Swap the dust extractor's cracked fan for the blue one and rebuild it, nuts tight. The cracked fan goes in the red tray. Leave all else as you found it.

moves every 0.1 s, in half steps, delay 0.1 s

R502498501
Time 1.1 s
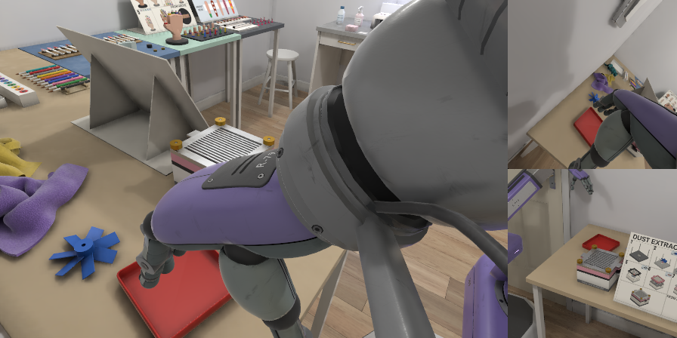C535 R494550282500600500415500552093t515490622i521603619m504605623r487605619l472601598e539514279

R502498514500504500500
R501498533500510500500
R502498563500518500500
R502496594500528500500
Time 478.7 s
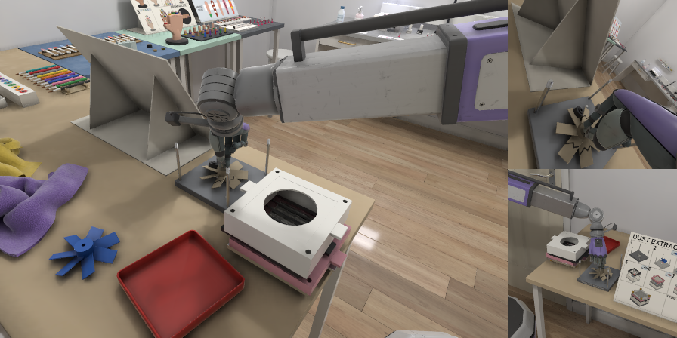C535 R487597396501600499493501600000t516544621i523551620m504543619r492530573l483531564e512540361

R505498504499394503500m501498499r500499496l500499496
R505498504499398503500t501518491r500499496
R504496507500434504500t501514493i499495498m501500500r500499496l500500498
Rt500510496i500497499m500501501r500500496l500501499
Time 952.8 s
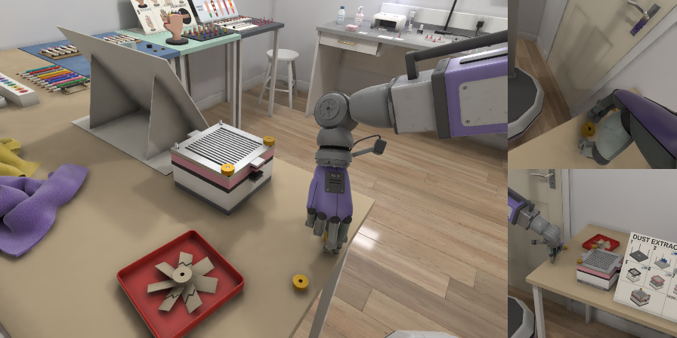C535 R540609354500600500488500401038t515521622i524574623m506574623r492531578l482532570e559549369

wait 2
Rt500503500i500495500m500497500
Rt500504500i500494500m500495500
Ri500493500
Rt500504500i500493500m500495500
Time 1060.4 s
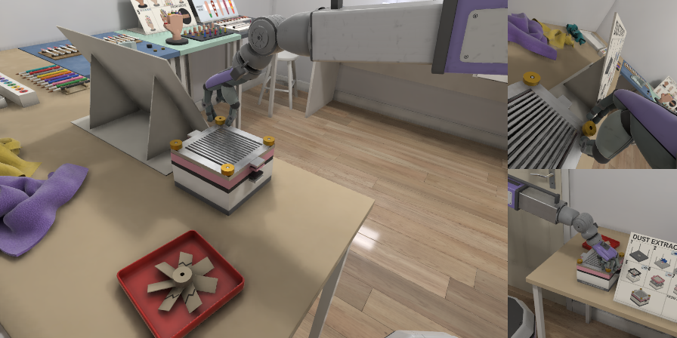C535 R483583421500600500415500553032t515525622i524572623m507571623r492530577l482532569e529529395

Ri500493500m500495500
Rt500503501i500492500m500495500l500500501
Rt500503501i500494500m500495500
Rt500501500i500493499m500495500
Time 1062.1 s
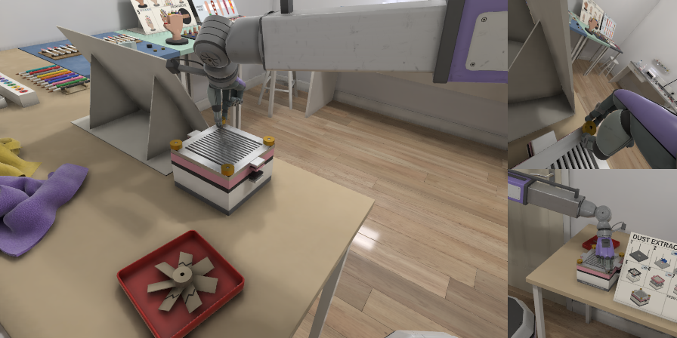C535 R483583421499600500512500599017t515531622i524563623m506563623r492528569l484530559e506529382

Rr500500496l500501499
Rt503517493i499489497m499491496r500500498
R502496499500498500500t501508498i499495499m500496499r500500499
R502496499500492500500t500499500i500501500m500501500r500500501
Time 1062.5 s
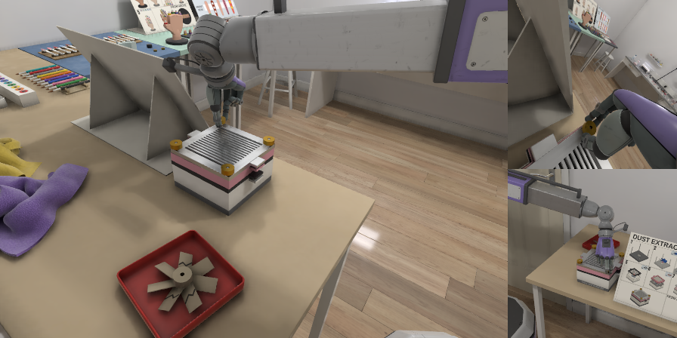C535 R483583421500600500515500599017t515531622i524563623m506563623r492528566l483531557e505529382

R503496498500464500500
R504496500500426500500t500499500i500501500
R502496499500404500500m500501500
R502498499499398503500t500498500i500501500m500502500
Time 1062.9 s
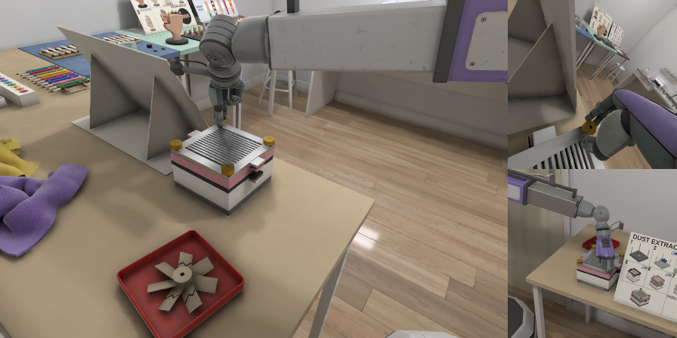C535 R483583421501600500488500599021t515529622i524566623m506565623r492528567l484531557e512529382

R502498499499396503500t500495500i500505500m500505500r500500502l500500502
R504498502499396503500m500505499r500502505l499500502
R502496503499426503500t500497500m500503500r500501506l499501506
R502496503500468504500r499502507l499501507
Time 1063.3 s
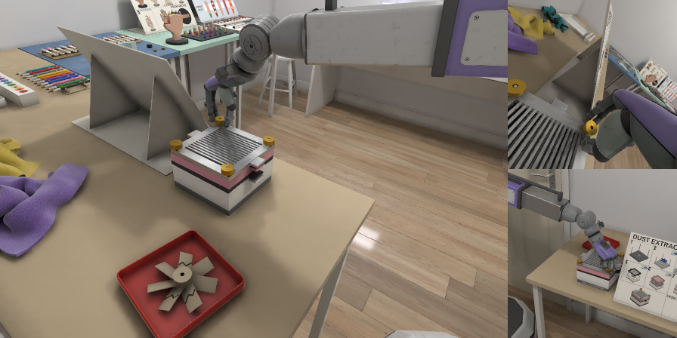C535 R483584420502600500423501564029t515526622i524569623m506570623r492528569l483531558e527529392

Rr499502506l499501507
Rl499501506
Rt500501500i500498500m500499500l500501506
Rt500504500i500494500m500496500
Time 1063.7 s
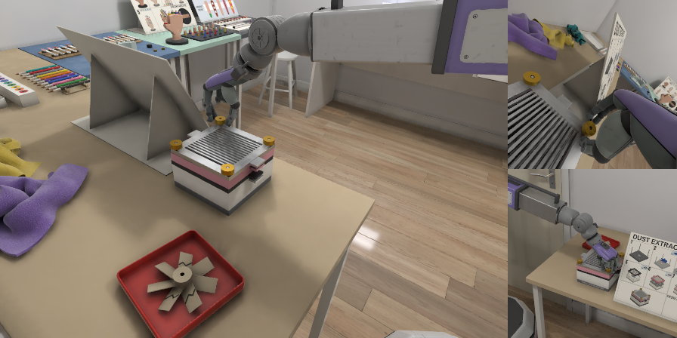C535 R483583421500600501415499553031t515525622i524571623m506571623r491531577l482532566e529529395

Rt500505500i500493500m500495500
Ri500493499m500495500
Rt500504500i500493499m500495500
Rt500504500i500497500m500495500
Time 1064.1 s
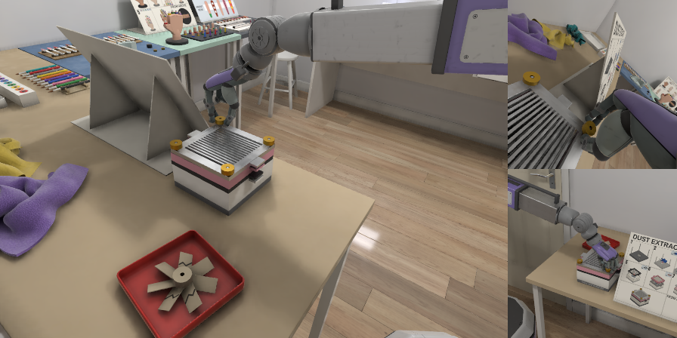C535 R483583421500600500415499553021t515529622i524564623m506566623r491532578l482532570e529529395

Rt501502499i499500500m500499499
Rt501510497i498496499m500495498r501499497l501500499
Rt502515494i498493498m500493496r501499496l501499496
R502498499499530498500t502514495
R502500499499570498500i499492498m500492497r500499496l501499496
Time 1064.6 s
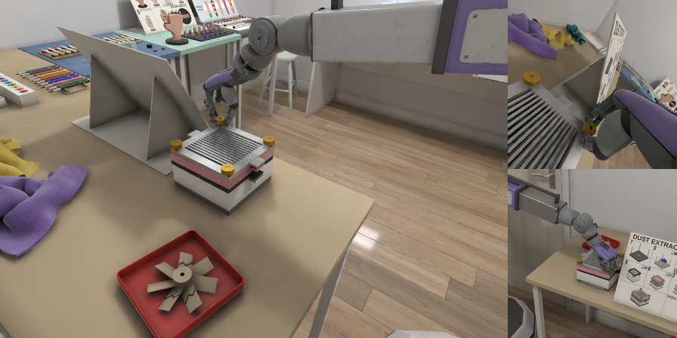C535 R483583421500600500417500555018t515531621i523563623m506564623r492531576l483532567e528529393

R502498499500594500500t502514495i499491498m500491497r500499496l501500496
R502498499502604499500t502516495i499490498m499490497r500499496l501500496
R502498499502608499500t502518494i498489497m499488496r500499496l501500496
R502498499502606499500i498488497r500499496l501500496
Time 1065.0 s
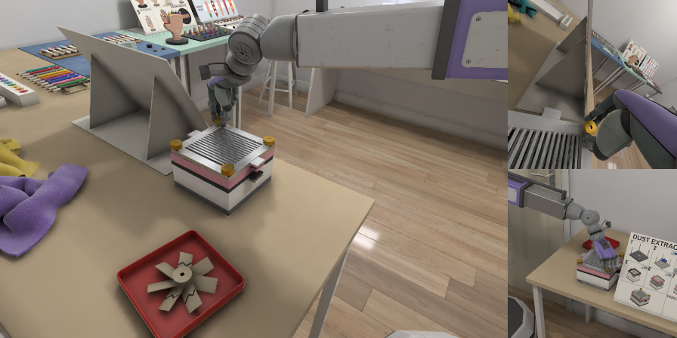C535 R483584421500600499461501592017t515531621i524563623m506565623r492530572l483531563e519529385

R502498499502580499500t503518493r500499496l501500496
R502498499502540499500r500499496l500500497
Rr500499496l500500498
hold
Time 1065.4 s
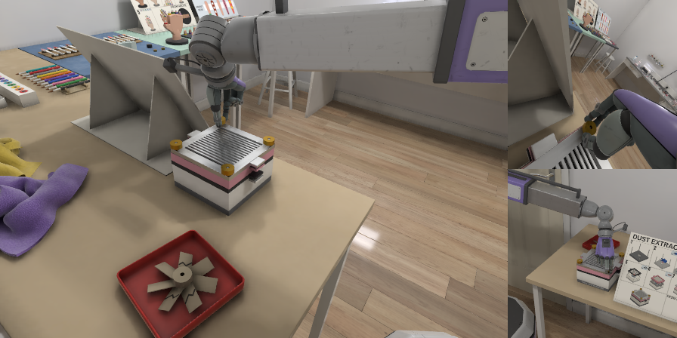C535 R483583421500600500516500599016t514532621i525562623m506564623r492528567l484531558e505529382

Rt502511496i498492498m500492497r500500497
R503496501500496500500t501505498i499496499m500496498r500500499
R503496501500494500500t499500500i500499500m500499500r500500501
R502496499500468500500t500501500i500501500m500501500
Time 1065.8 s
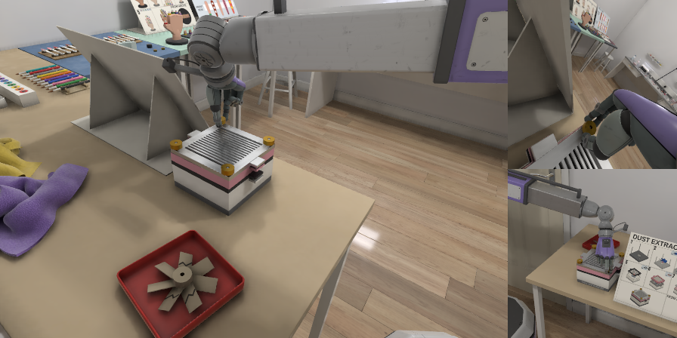C535 R483583421500600500515500599017t514531621i525562623m506564623r492528565l484531557e505529382

R502496499500430500500t500500499
R503496498498404501500t500500499i500501500m500501500
R504498500498396501500t500499500i500502500m500501500
R503498501499396503500t500495501i500506500m500505500r500500501l500500502
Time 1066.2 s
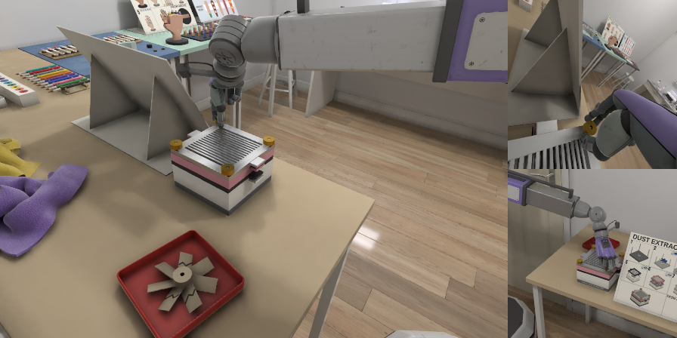C535 R483583420501600500472501596021t515530621i525564623m506566623r492528567l484531557e516529383

R503498501499398503500t500494500i499509499m500506499r500500503l500499505
R502496503500424504500t500496500i499505499r499503506l499500508
R502496503500462504500i499501500m501501500r499502506l499500505
Rr499502505l499502509
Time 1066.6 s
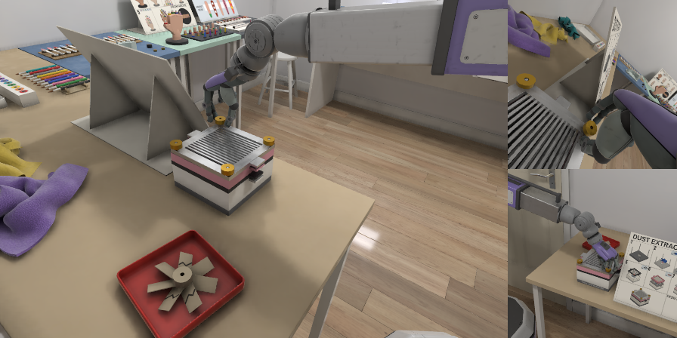C535 R483583420501600500418500557032t515525621i524572623m506572623r492529570l483530561e528529393

Rr500501503
Ri500499500m500499500r500501504l500501506
Rt501503501i500496500m500496500l500501503
Rt501504501i500493500m500494500
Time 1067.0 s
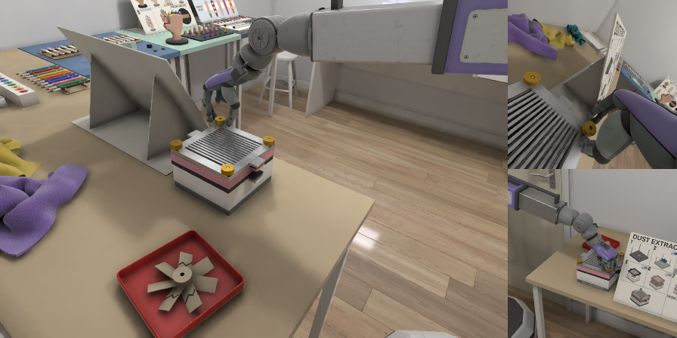C535 R483583421500600500415500553032t514524621i524571623m507571623r491531577l482532569e529529395

Rm500494500
Rt500505500i500493499m500494500
Rt500505500i500494499m500494500
Rt500501500i500497500m500499500
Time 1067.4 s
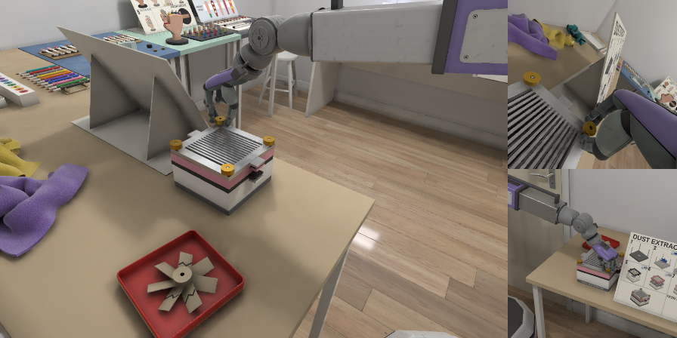C535 R483583421500600500415500553021t515528622i524564623m507565623r491531578l482532570e529529395

Rt500508497i499497499m499495498r500500498l500500499
Rt501517494i498493499m499492496r500499496l501499496
Rt502522491i498490497m499488494
Ri498489497m500489495r500499496l502500496
R503498501499526498500m500488495r500499496l502500496
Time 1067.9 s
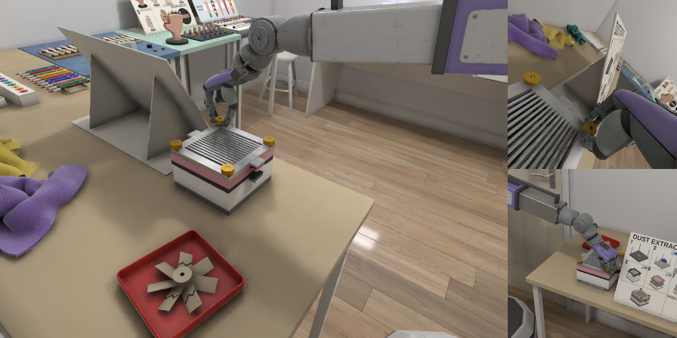C535 R483584420500600500415500553017t516531622i523562623m506563623r492530575l483531566e529529395

R503498501499566498500r500499496l501500496
R503498501500592500500r500499496l501499496
R503498498502602499500r500499496l500499496
R503498498502608499500t502520493r500499496l500500496
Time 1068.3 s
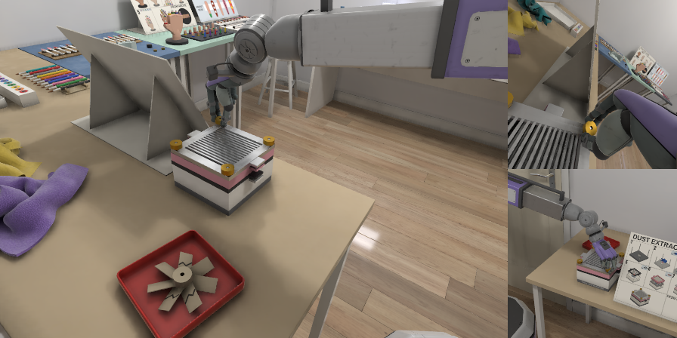C535 R483584421500600499450501586017t515531621i523562623m507564623r492529571l484531561e524529388

R503498501502608499500t502519493i498488497r500499496
R503498501502584499500r500500496l500500498
R504498500501542497500r500500496
R503498498501512497500
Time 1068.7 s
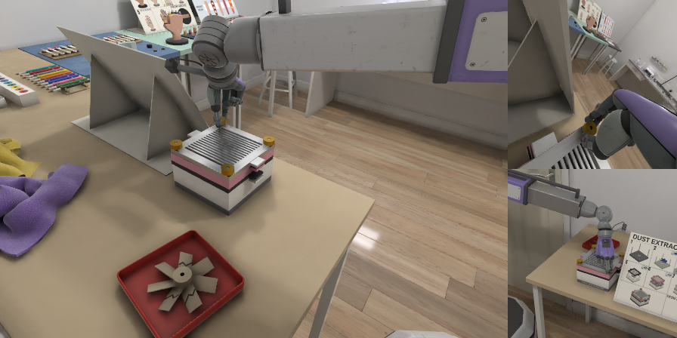C535 R483584421499600500514500599017t515531622i524562623m507564623r492529567l483531558e507529382

hold
Ri498489497r500500497
R504496500500498500500t501510497i499495499m499494498r500500499
R504496500500494500500t500499500i500499500m500499500r500500501
R504496500498470501500i500501500m500501500r500500501
